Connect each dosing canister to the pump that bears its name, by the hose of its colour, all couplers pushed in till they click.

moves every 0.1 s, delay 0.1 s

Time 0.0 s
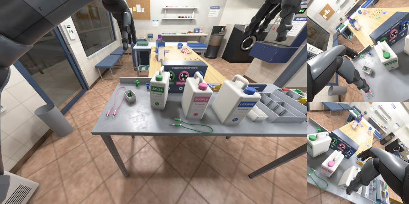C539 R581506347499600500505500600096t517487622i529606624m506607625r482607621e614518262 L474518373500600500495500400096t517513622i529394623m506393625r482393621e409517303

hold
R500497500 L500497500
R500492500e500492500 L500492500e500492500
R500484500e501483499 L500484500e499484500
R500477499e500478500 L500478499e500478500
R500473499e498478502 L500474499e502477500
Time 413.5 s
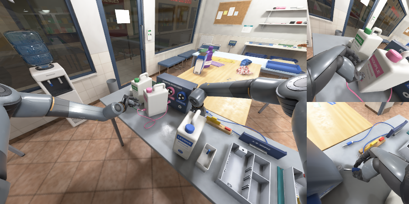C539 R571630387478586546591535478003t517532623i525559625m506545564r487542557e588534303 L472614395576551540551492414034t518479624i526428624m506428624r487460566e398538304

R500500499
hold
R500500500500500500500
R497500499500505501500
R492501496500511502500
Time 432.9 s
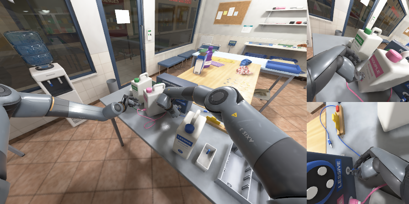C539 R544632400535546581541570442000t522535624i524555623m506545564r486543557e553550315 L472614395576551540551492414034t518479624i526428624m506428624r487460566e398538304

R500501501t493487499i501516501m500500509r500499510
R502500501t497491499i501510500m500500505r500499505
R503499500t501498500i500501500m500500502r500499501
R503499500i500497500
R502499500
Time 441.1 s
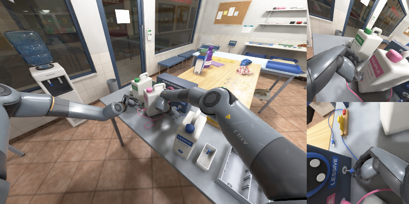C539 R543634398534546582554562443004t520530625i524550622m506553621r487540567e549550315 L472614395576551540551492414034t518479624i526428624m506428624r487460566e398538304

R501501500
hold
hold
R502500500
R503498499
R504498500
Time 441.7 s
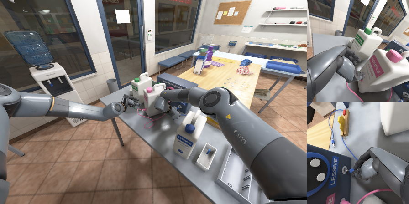C539 R543634398534547582554561442004t520531625i524550622m506553621r487540567e549550315 L472614395576551540551492414034t518479624i526428624m506428624r487460566e398538304

R504498501
R505498502
hold
R504499502t499510498i500498498m500495498
Rt500516496m500492497
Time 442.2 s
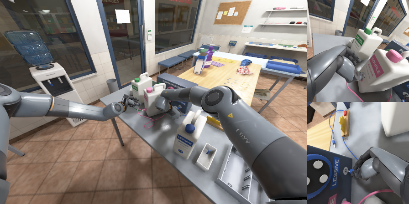C539 R545633398533547582554561442004t521531625i524550622m506552621r487540567e550549315 L472614395576551540551492414034t518479624i526428624m506428624r487460566e399538304

R503500502t502522494m500490496
Rt503528490i500497497m500487494
Rt504533486i500495496m500487493
R502500501t505537483i500493496m500486491
R501501500
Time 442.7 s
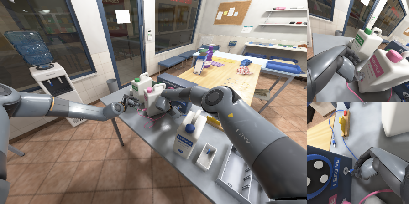C539 R545633398534547582554561442000t523535624i524551620m506553622r487540567e551549315 L472614395576551540551492414034t518479624i526428624m506428624r487460566e399538304

Rt497504499i500497500m500494496
Rm500491493
Rt496501501m500488492
R501501502t497504500i500499500m500486490
R499501503t496495500i501511504m500502500 L499501501
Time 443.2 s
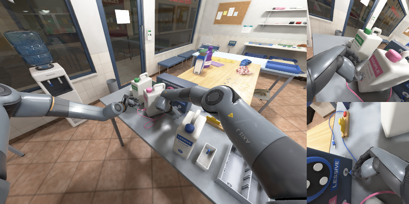C539 R545633397534547581554561442000t523533625i524548621m506550620r487540567e550549315 L472613395576551540551492414034t518479624i526428624m506428624r487460566e398538304

Rt495486498i501513504m500510501
Rt496490496i501512503m500510501
Rt497490496i501507501m500512503
Rt498495499m500510504
Rt499500501m500505503
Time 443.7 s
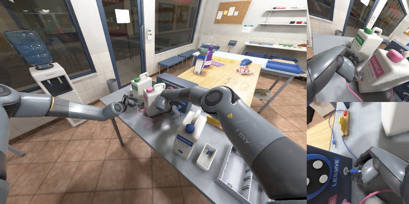C539 R544634398534547581554561442024t518522622i525563625m506562622r487540567e550549314 L472614394576551540551492414034t518479624i526428624m506428624r487460566e398538303

Rt500503502m500501502
R501500500t501504501m500498501 L501500500
Rt501503501
R501500500
Rt500501500
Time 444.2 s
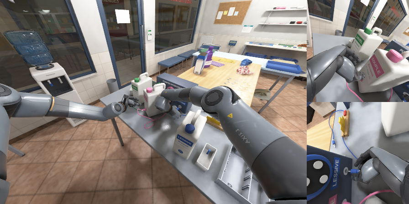C539 R545633398534547581554561442023t518524624i525564625m506564625r487540567e550549314 L472614395576551540551492414034t518479624i526428624m506428624r487460566e398538303

hold
hold
R499501501
R498503502
R498504501
R498503501
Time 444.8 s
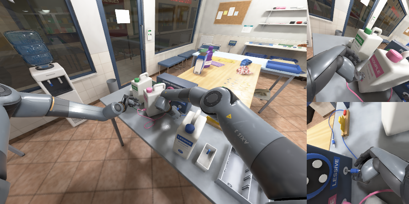C539 R544634398534547581553561442022t518525624i525564625m506564625r487540567e549551314 L472614395576551540551492414034t518479624i526428624m506428624r487460566e398538303

hold
R499501500
hold
hold
R499501499
R498502499
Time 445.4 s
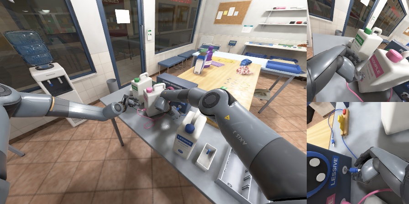C539 R544635398534547581554561442022t518525624i525564625m506564625r487540567e549551314 L472614395576551540551492414034t518479624i526428624m506428624r487460566e398538304

hold
R499500500
hold
hold
Rt501508500i499493500m500492500
Rt502513500i499487496m500486495
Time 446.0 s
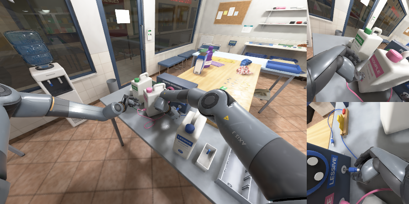C539 R543635398534547581554561442022t518525624i525564625m506564625r487540567e548552314 L472614395576551540551492414034t518479624i526428624m506428624r487460566e398538304

Ri499486495m500486495
Rt502514499i499486494
Rt504521497i499485494
Rt505524495i499485493m500498498
Rt507531490i499484492m500497497
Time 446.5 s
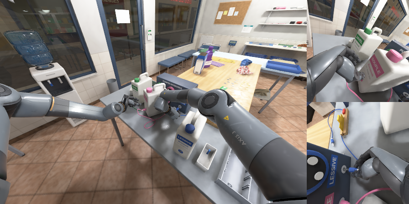C539 R543635398534547581554561442006t518530626i524556623m506550621r487540567e548552314 L472614395576551540551492414034t518479624i526428624m506428624r487460566e398538304

Rm500495496
Rt506529490m500494495
hold
hold
R502499500
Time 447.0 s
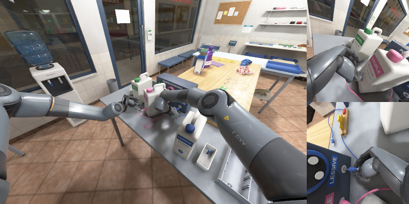C539 R543635398534547582554561442005t518532626i524557623m506550619r487540567e548552314 L472614395576551540551492414034t518479624i526428624m506428624r487460566e398538304

R502497500
R503496501
R503497502
R504498503
R505499504
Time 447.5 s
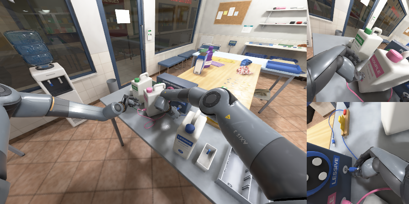C539 R544634399534547581554561442004t518533626i524558623m506549618r487540567e549551315 L472614395576551540551492414034t518479624i526428624m506428624r487460566e398538304

hold
hold
R504500503
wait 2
R505499505
R507498507
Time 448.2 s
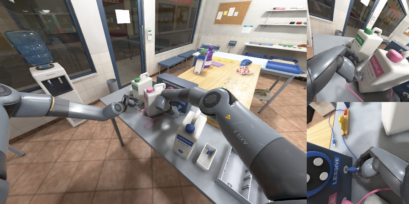C539 R544634399534547581554561442004t517533626i524558623m506549618r487540567e549551315 L472614395576551540551492414034t518479624i526428624m506428624r487460566e399538304

R509499509
R508500508
R508499508
R510499510
R512500512
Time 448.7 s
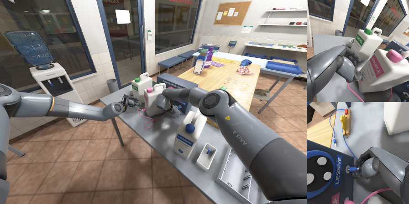C539 R546634401534548581554561442003t517533626i525558623m506548617r487540567e550552315 L472613395576551540551492414034t518479624i526428624m506428624r487460566e399538304

R513500512
R513499512t504508496m500502504
Rt504510494m500501504
hold
Rt506520491m500502503
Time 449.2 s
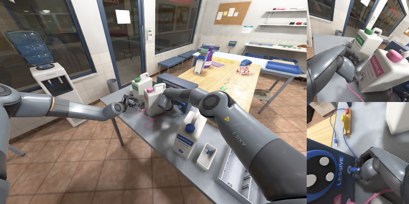C539 R548634403534548581553561442006t516530624i524555622m506549621r487540567e550554315 L472614395576551540551492414034t518479624i526428624m506428624r487460566e398538304

R505498506t508527490m500501500
Rt508529490m500500498
R505498506 L500500500
R507499507
R509500508
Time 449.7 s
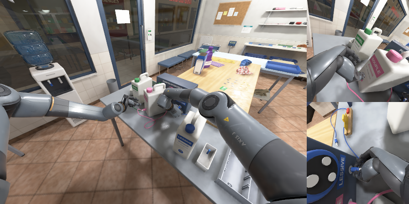C539 R548634403534548581553561442005t517533623i524557623m506551621r487540567e550554315 L472613395576551540551492414034t518479624i526428624m506428624r487460566e399538304

R510500510
R510500510
R511499510 L502501502
R512499511
Ri499486494m500497499
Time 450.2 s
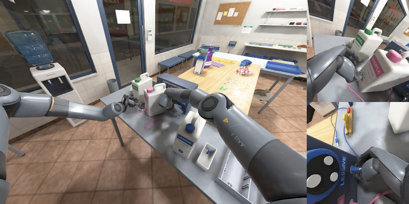C539 R549634405533548581553561442005t516533623i524557623m506551620r487540567e550555315 L472613395576551540551492414034t518479624i526428624m506428624r487460566e399538304

Rm500495498 L503502503
R511500510m500494497
Rm500493495
R510500508m500493494
R506500505m500493494
R504500502
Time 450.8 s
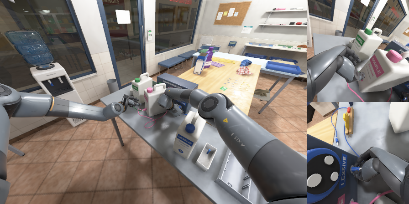C539 R549634405533547581554561442003t516534623i525558623m506549619r487540567e550555315 L472613395576551540551492414034t518479624i526428624m506428624r487460566e399538304

R501500500
R500499498
R499499496
R498499496500500500500 L500499499
R497500496 L499499499
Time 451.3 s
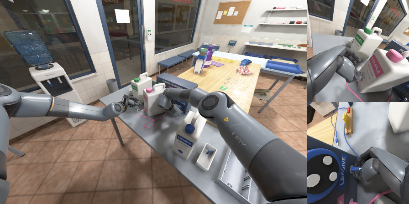C539 R547634403534547582554562442004t517533623i525558623m506548619r487540567e549554314 L472614394576551540551492414034t518479624i526428624m506428624r487460566e398538303

hold
hold
hold
Rt499491500i501508500m500513506
Rt497480499m500513505
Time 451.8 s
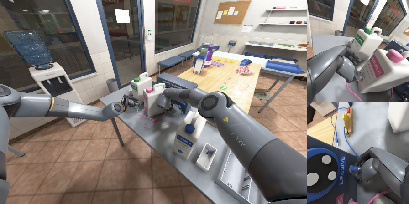C539 R547634403534547582554561443002t519534623i525559623m506545616r487540567e549554314 L472614394576551540551492414034t518479624i526428624m506428624r487460566e398538303

Rt497480498i501508499m500513505
R500498499t498485499i501508499m500513503 L500499499
R501500500t500499500i501508500m500513503
Rt501505501i501505502m500512503
R501500500t501507501i500501502 L502500500
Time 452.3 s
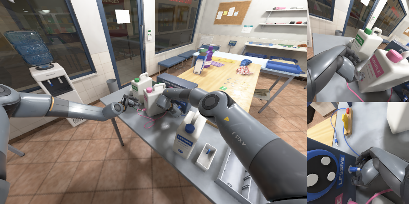C539 R547634403534547582554562442038t517515623i526572623m506567623r487540567e549553314 L472614395576551540551492414034t518479624i526428624m506428624r487460566e398538303

hold
hold
Rm500501500
hold
hold
R502492495
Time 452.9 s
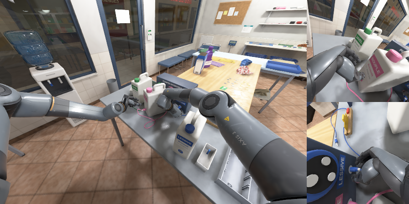C539 R547634403534547582554561442034t518521623i526572624m506571625r487540567e549553314 L472614395576551540551492414034t518479624i526428624m506428624r487460566e398538304

R503483489
R504479487
R503482488
R502489493
hold
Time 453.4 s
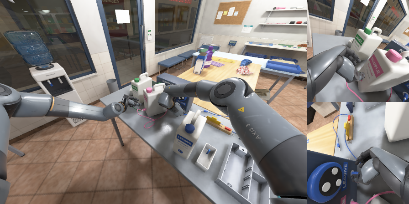C539 R548625397534547582554562443034t518521623i526572624m506572625r487540567e555542314 L472614395576551540551492414034t518479624i526428624m506428624r487460566e398538304

hold
hold
Rt499496500i500504501m500484488
Rt499490500i501509501m500471457
Rt499485500i501514500m500477458
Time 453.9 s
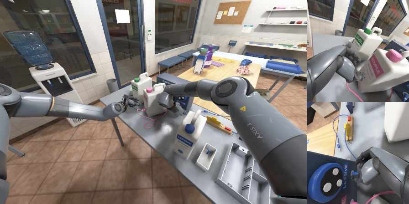C539 R548625397534547582554561442031t517517623i526576625m506553608r487540567e555542314 L472614395576551540551492414034t518479624i526428624m506428624r487460566e398538304

Rt500484500i502517500m500491471
Rt501485501i502517500m500500488
Rt500483499i501514500m500499494
Rt500485498i501510499
hold
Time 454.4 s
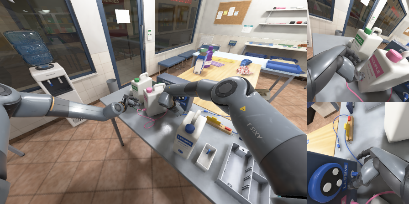C539 R548625397534547582554561442061t517494624i528599625m506544576r487540567e555542314 L472614395576551540551492414034t518479624i526428624m506428624r487460566e398538304

Ri500505499m500500499
hold
hold
R508495491494498500500t500505501i499490501
R516491482488495499500t500510502i499489501
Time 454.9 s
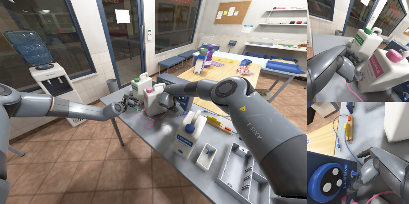C539 R550625395533550580555559441068t517488622i529602625m506544575r487540567e557540314 L472614394576551540551492414034t518479624i526428624m506428624r487460566e399538303

R524488479484491499500t500512501i499489500
R529487479481488500500t500514501i499490500
R533487486480483501500t500512500i499488500
R536488493480478502500t500512500i499487500
R536490499482476502500t500512500i499488500
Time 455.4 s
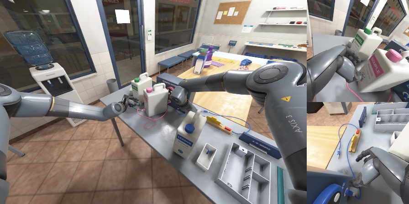C539 R563620387515572567569541440041t517506624i527584625m506544575r487540567e572530309 L472614395576551540551492414034t518479624i526428624m506428624r487460566e398538304

R535493503484475502500t500511500i499488500
R534498506487473499500t500509500i499489500
R532502507491471496500t500507500i500495500
R530506509495470494500t500508500i500496500e516498490
R528509509499470493500t500507499i499489498m500500499r500500499e518503490
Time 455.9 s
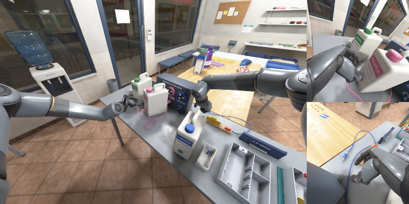C539 R581618388488587548593528474020t517520624i526569625m506544575r487540567e588528301 L472614395576551540551492414034t518479624i526428624m506428624r487460566e398538304

R528511510501470493500t500501500i500498500m500501500e523511488
R528512510501470494500t500502499i500498499m500501500 L500500500
R530513511502470497500t500501500i501504501m500500501
R529514512504471500500t500501500r500500501
R527514511504474502500
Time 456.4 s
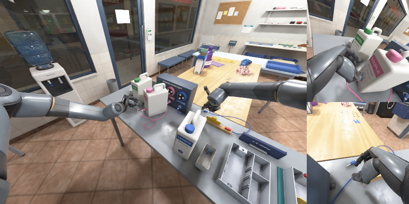C539 R597626394470588537592518534013t517526623i525566625m506544575r487540566e602536293 L472614395576551540551492414034t518479624i526428624m506428624r487460566e398538304

R523512511504477503500i500501500
R522511511505479503500
R521510511505480504500e515550485 Le500500500
R521509510504481504500e508556488
R519509507504485503500
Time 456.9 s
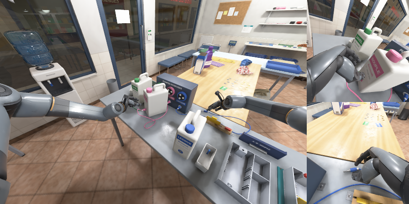C539 R609631400452584527570518569014t517525623i525567625m506544575r487540567e609558286 L472614395576551540551492414034t518479624i526428624m506428624r487460566e398538304

R513507505503489502500
R505503503502494501500
R500502501501498501500
hold
R500500500
